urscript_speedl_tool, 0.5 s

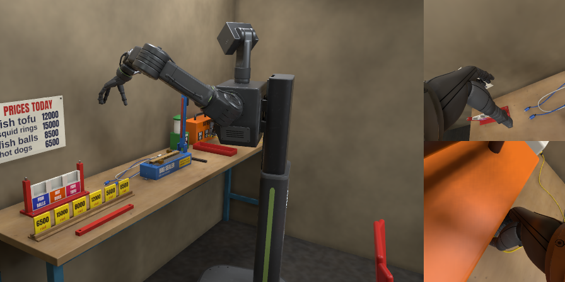R 18 581 2299, -26 90 -34, 46 42 78, 7, tips 13 29 104, 20 49 105, 6 49 105, -8 37 47, -19 35 42. L -390 273 1575, 0 100 0, 97 0 -25, 81, tips 13 10 103, 18 -89 104, 3 -90 105, -11 -90 102, -24 -88 86. Base. Camera 627, 1 26 97, 100 -4 0

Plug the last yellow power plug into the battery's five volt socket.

speedl(in_tool([0.010, -0.002, 0.001, 0.00, -0.01, -0.02]), a=5) # right
rq_move(255) # right
set_thumb([0.003, 0.000, 0.000]) # right
set_index([0.000, 0.000, 0.000]) # right
set_middle([0.000, 0.000, 0.000]) # right
set_ring([0.000, 0.000, 0.000]) # right
set_little([0.000, 0.000, 0.000]) # right
speedl(in_tool([0.000, 0.000, 0.000, 0.00, 0.00, 0.00]), a=5) # left
rq_move(0) # left
set_thumb([0.000, 0.000, 0.000]) # left
set_index([0.000, 0.000, 0.000]) # left
set_middle([0.000, 0.000, 0.000]) # left
set_ring([0.000, 0.000, 0.000]) # left
set_little([0.000, 0.000, 0.000]) # left
set_base([0.000, 0.000, 0.000])
